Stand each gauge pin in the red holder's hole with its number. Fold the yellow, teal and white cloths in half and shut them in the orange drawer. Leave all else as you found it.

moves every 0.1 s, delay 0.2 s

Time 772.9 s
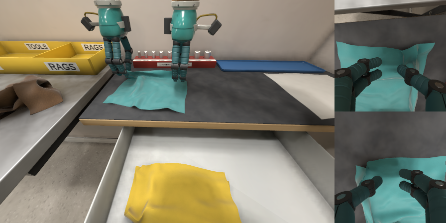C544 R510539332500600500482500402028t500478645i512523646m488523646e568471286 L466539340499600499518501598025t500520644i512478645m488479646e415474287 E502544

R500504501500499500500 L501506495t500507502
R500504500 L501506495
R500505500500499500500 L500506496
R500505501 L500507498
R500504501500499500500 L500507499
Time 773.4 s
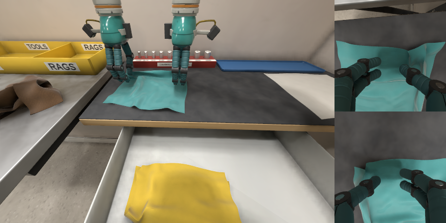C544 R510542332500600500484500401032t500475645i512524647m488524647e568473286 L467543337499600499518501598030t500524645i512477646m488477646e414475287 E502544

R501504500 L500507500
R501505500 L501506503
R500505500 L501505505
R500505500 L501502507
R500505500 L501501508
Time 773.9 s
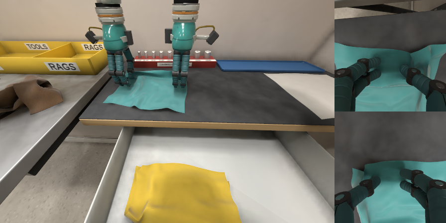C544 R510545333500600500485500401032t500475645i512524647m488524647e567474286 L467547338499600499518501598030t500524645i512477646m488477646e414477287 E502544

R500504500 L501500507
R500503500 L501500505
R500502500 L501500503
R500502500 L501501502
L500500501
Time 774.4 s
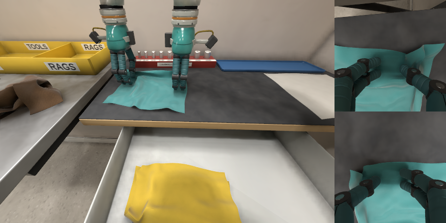C544 R510547333500600500485500401032t500475645i512524647m488524647e567475285 L468547341499600499518501598030t500524645i512477646m488477646e417478288 E502544

hold
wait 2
R500501500 L500501500
R500502500 L500503500
R500503500 L500504500
R500503500 L500503500
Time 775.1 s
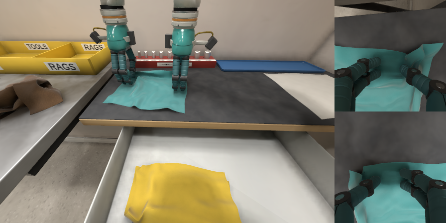C544 R510547333500600500485500401032t500475645i512524647m488524647e567476285 L468547342499600499518501598030t500524645i512477646m488477646e418478288 E502544

R500503500 L500503500
L500504500
R500503500
Ri500501500 L500503500
L500504500
Rm500501500
L500503500t500501501
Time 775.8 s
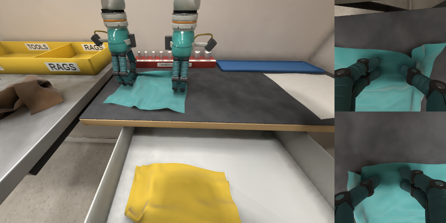C544 R510548333500600499485499401032t500475645i512523646m488523646e566476285 L468549342499600500518500598030t500524645i512476646m488477646e418479288 E502544

hold
Li500500501
hold
Lt500502501
Ri500502501 L500503500
hold
Rt500505500i500496500m500496500 Lt500495500i500505500m500505500
R500503500
L500503500t500495500i500506500
Rt500505500i500495500m500496500 Lt500494500i500501500m500505500
R500503501t500505500m500496500 Lt500494500m500505500
Rt500505500i500498500m500496500 Lt500494499m500505500
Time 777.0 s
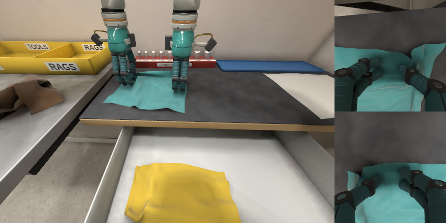C544 R510548333500600500485500401027t500478646i512522646m488521646e567476285 L468548342499600500518501598025t500521646i512478647m488481647e418478288 E502544

Rt500506500i500499500m500496500 Lt500498499m500505500
Rt500506500m500496501 Lm500505500
Rt500506499m500496500 Lt500501500m500505500
Rt500507499i500499500m500495500 Lm500505500
Rt500507499m500494500 Lm500505500
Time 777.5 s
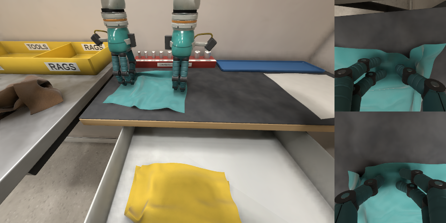C544 R510548333500600500485500401021t500482646i512523647m488516647e566476285 L468548342499600499518501598018t500517645i512477647m488487647e418478288 E502544

Rt500506500 L500504500m500505500
Rt500505500m500499500 Lm500505500
Rt500505500 Lm500506500
Rt500506500 L500504501m500501500
Rt500506500 Lt500487495i500510497m500511495
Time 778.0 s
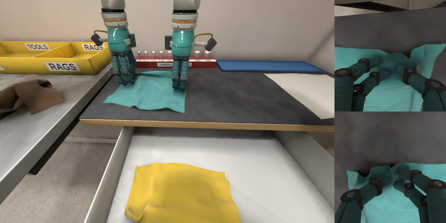C544 R510548333500600500485499401011t500490646i512522647m488513647e567476286 L468548342499600499518501598015t500518646i512478647m488493647e418478288 E502544

Rt500507497i500495499m500494498 Lt500474488i500520493m500520489
R500504499499500500500t500519489i500484494m500484493 Lt500468481i500527488m500527484
Rt500529480i500474490m500475488 Lt500474484m500524486
R500503500t500528479i500474489m500475487 Lt500479487i500514494m500524487
Ri500479491m500476488 Li500512495m500523487
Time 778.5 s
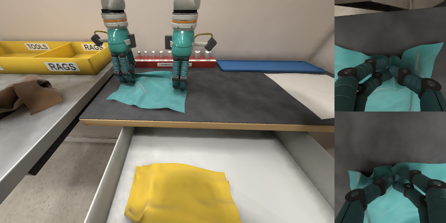C544 R510548333500600499485499401000t500498644i512519646m488510646e567476285 L468549342499600499519501598000t500505640i512493642m488498645e418479288 E502544

Rt500526481 L499503500
R500503499 Li500513494m500523486
Lt500480487
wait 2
R500502499 L500502500
R500500499 L500500500500500500500
R500497500 L500498500
R500495500 L500495500
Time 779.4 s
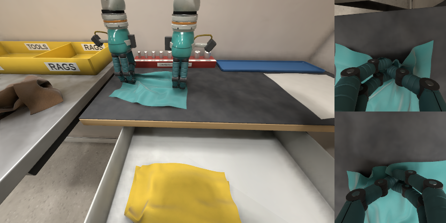C544 R510548333500600500485500401000t500500643i512512644m488507645e566477285 L468549341499600500518501598000t500503640i512494642m488500645e418479288 E502544

R500492500501500500500 L500492500m500524486
R499492500 L501492500t500480487
R499493500 L501493500i500512494
R499493500 L501493499t500480487i500513494m500524485
R500492500 L500492499t500479487
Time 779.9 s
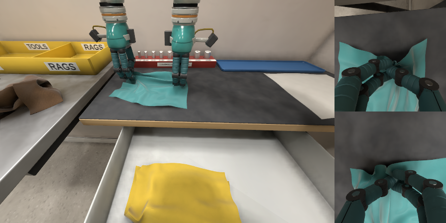C544 R510545333500600500485500401000t500500643i512512644m488508645e567475285 L468545341500600500518500598000t500503640i512495642m488500645e417477288 E502544

R500492500 L498493500500500500500m500524485
R499494500 L501494500t500485491i500509496m500524485
R500495500 L501495500i500510495
R500497500 L500497499
R500499500 L500498499t500485490
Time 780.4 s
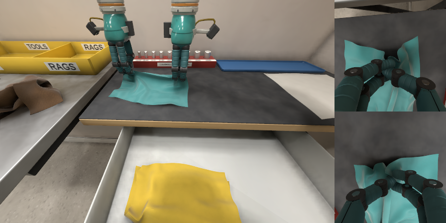C544 R509541333500600500485500401000t500500643i512512644m488508645e567473286 L468541341500600500519500598000t500496637i512500640m488501646e417475288 E502544

R500500500 L500499500i500511495
hold
hold
Li500511494
Lt500484490
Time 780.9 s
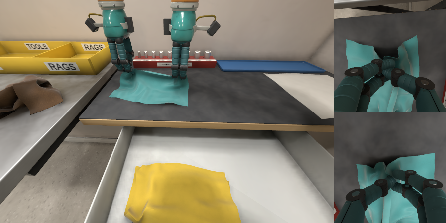C544 R509540333500600500485500401000t500500642i512512644m488508645e567472286 L468540341500600500519500598000t500496638i512500641m488501646e417474288 E502544

L500502500
hold
Lt500484489i500512494
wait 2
R500498500 L500498499
R500495500 L500495499
R500491500 L500491499500499500500
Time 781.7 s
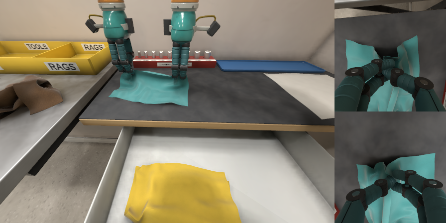C544 R509540333500600500485500401000t500500642i512512644m488508645e567472286 L468540341500600500519500598000t500495638i512499641m488500647e417474288 E502544

R500489499500499500500 L499489499
R500487500 L499487499500499500500
R500486500 L500486499500499500500
R500488500 L500487499500499500500
R501490500 L500490499500499500500
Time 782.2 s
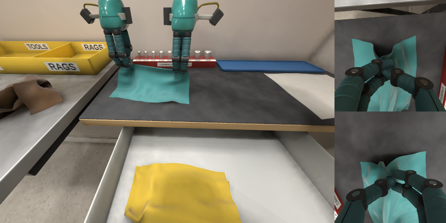C544 R509534333500600500486500401000t500500642i512512644m488508645e568470286 L468535340500600500517500599000t500495638i512499641m488500647e415472288 E502544

R501493500500499500500 L499493499
R500496500 L500496499500499500500
L500498500
hold
hold
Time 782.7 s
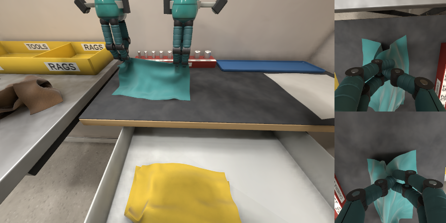C544 R509530333500600500487500401000t500500642i512512644m488508645e569467286 L468530340500600500516500599000t500495638i512499641m488500647e415469288 E502544

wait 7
R500497500 L500498499
R500494499 L500495498500499500500
R501491499500499500500 L499491498
R501490499500498500500 L499488497500498500500
R500487499499498500500 L500486496
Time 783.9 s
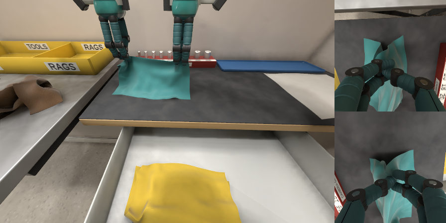C544 R510528332500600500487500401000t500500642i512512644m488508645e569467286 L468529339500600500514500599000t500495638i512499641m488500647e414469288 E502544

R500486498499498500500 L500486495499498500500
R500487497500497500500 L499486495499497500500
R500487496500497500500e504490500 L499486494500497500500
R500486494500498500500m500477488e504489500 L499487492500497500500
R500488493500498500500 L499488491500497500500
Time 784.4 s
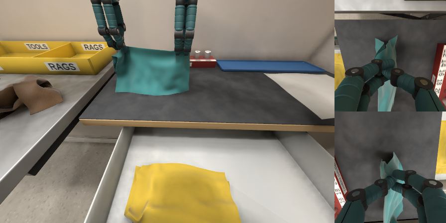C544 R510521331500600500492500400000t500500642i512512644m488508645e570463286 L468521337500600500510500599000t500495638i512499641m488500647e413465287 E502544

R500489494 L499489492500498500500
R500492495499499500500 L499492493499498500500
R500495496 L499495495
R500497497500499500500 L500497497500499500500
R500498499 L500498499
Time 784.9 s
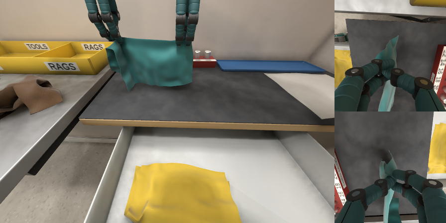C544 R510515328500600500495500400000t500500643i512512644m488508645e572459286 L467515333500600500506500600000t500495638i512499641m488500647e409462286 E502544

hold
hold
hold
hold
hold
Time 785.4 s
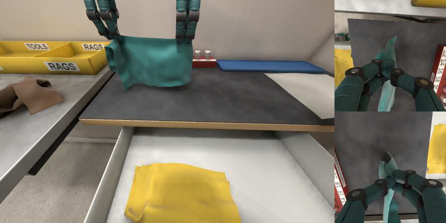C544 R510514328500600500495500400000t500500643i512511644m488508645e572458286 L467514332500600500505500600000t500495638i512499641m488500647e409461286 E502544

hold
hold
hold
hold
hold
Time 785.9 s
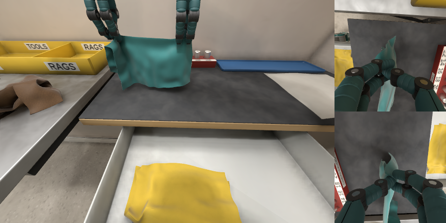C544 R510514328500600500495500400000t500500643i512511644m488508645e572458286 L467514332500600500505500600000t500495638i512499641m488500647e409461286 E502544

hold
hold
hold
R502500496 L502500495500501500500
R504499491 L504499491500503500500
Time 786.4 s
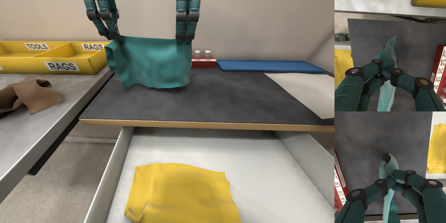C544 R510514328500600500495500400000t500500643i512511644m488508645e572458286 L467515332500600500505500600000t500495638i512499641m488500647e409462286 E502544

R507498486 L506498486500505500500
R509498482 L508498482500507500500
R510498478 L509498478500507501500
R511498476 L510498476500508501500
R511498476 L511497476500508500500
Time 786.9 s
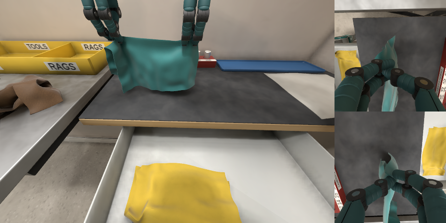C544 R512514322500600500495500400000t500500642i512511644m488508645e578458285 L470514326500600500512500599000t500495638i512499641m488500647e408461286 E502544

R512499476 L511498476500507500500
R512499476 L511499476499507500500
R512500477e517496493 L512500476499508500500
R512501477 L512501476500507500500
R511501476 L512501476500507500500
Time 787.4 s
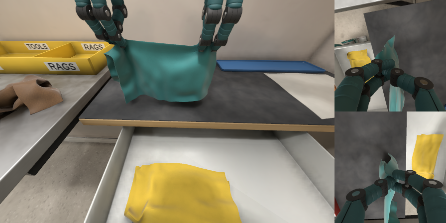C544 R519513307500600500495500400000t500500642i512511644m488508645e589458281 L476513312499600500528500596000t500495638i512499641m488500647e407461285 E502544

R511501476 L512501476499507500500
R512501477 L512501476499506500500
R512502477 L512502476500507500500
R511504476 L511504476500508500500
R508508476 L509508477500506500500
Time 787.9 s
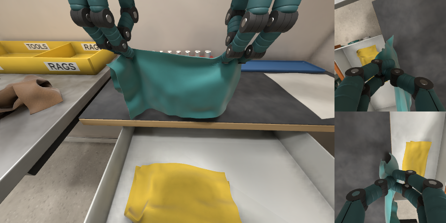C544 R525513294500600500495500400000t500500642i512512644m488508645e598457276 L483514298499600500540500592000t500495638i512499642m488501647e409462286 E502544

R506511478 L507511478500504500500
R504512482 L504512481499504500500
R503511486 L503511486499504500500
R502508490 L502508491
R501505494 L501505494500501499500
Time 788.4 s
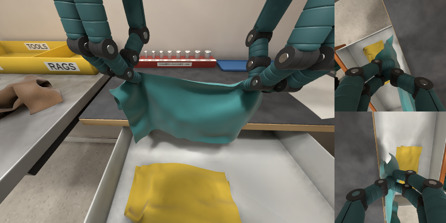C544 R529518282500600500495500400000t500500642i512512644m488508645e604459273 L487518286499600500550500587000t500495638i512499642m488501646e412464287 E502544

hold
R500501499 L499501499
R500500500
L500500500
hold
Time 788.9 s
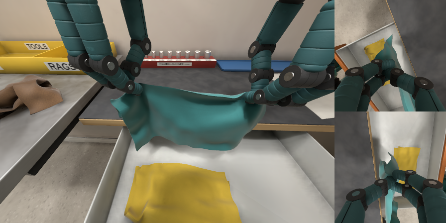C544 R530520280500600500495500400000t500500642i512512644m488508645e604461272 L487520284500600500551500586000t500495638i512499642m488501646e413466287 E502544

hold
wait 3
L500499500
hold
hold
hold
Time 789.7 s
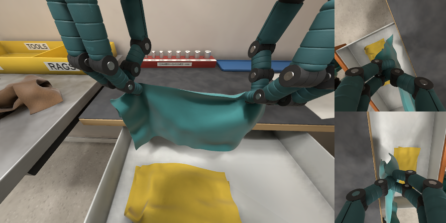C544 R530520280500600500495500400000t500500642i512512644m488508645e604461272 L487520284500600500551500586000t500495638i512499642m488501646e413466287 E502544

hold
E496508
E487526
E478545
E476549
E482535
hold
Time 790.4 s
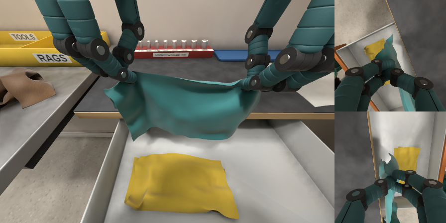C547 R530519279500600500500500400000t500500642i512512644m488508645e605460275 L488519281500600500547500588000t500495638i512499642m488501646e413465281 E500549

hold
hold
hold
hold
hold
R500503501501500500500 L500503501
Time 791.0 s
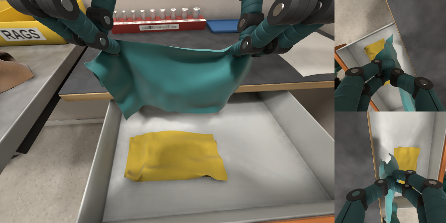C556 R522517287500600500508500400000t500500642i512512644m488508645e597457289 L479517286500600500540500592000t500495638i512499642m488501646e404463280 E496556

R500506501 L500506502
R500509502501500500500 L499509503
R500511503502500500500 L499511504
R500514504503500500500 L499513504
R500515504 L499514505
R500515504502500501500 L499515505
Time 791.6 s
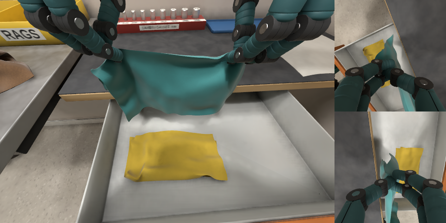C556 R521521289500600502508502400000t500500642i512512644m488508645e597459289 L479520287500600500540500592000t500495638i512499642m488501646e404465280 E496556

R500515504503500500500 L499516504
R500515504503500500500 L499515504
R500515504503500500500 L499515504
R500516503503500500500e500506500 L500516503
R500516502503500501500 L500516502
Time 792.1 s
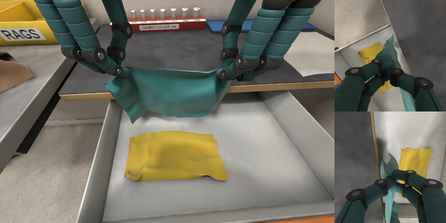C556 R521529291500600507508507401000t500500642i512512644m488508645e596464289 L478529290500600500540500592000t500495638i512499642m488501646e404469279 E496556

R500516502504500501500 L500515502
R500516500504500500500 L500516501
R501516498503500500500 L499516499
R500515497502500500500 L499515497501500500500
R500515495 L500514495502500500500
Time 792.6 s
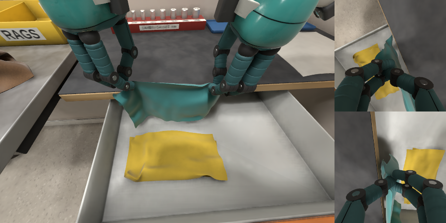C556 R521538292499599513508513401000t500500642i512512644m488508645e596469289 L478538291500600500540500592000t500495638i512499642m488501646e404475279 E496556

R501514493501500500500 L501514493502500500500
R501513492 L501514491502500501500
R501513491 L501513490
R501512490 L500512490501500500500
R501512489499500500500 L500511490
